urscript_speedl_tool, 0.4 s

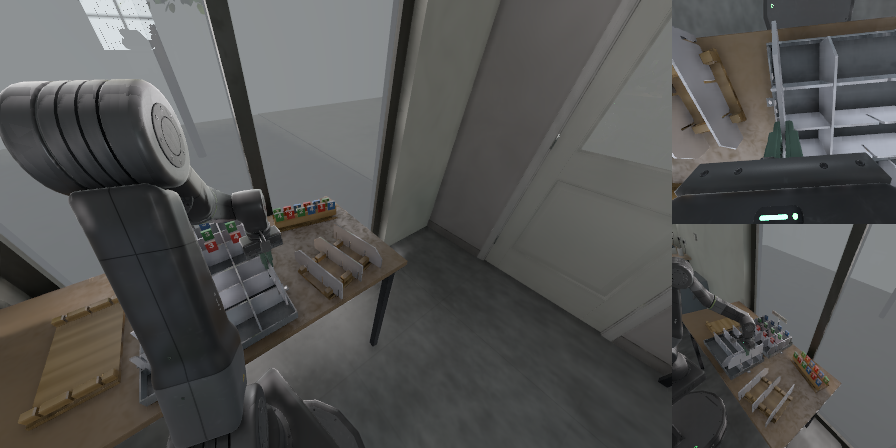R -219 550 486, 2 100 -3, -83 0 -56, 4. Base. Head -49 38. Camera 702, 0 62 78, 100 0 0

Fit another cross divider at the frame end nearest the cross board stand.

speedl(in_tool([-0.003, -0.001, 0.082, -0.01, 0.01, 0.00]), a=5)
rq_move(255)
set_base([0.000, 0.000, 0.000])
set_head([0.00, 0.00])
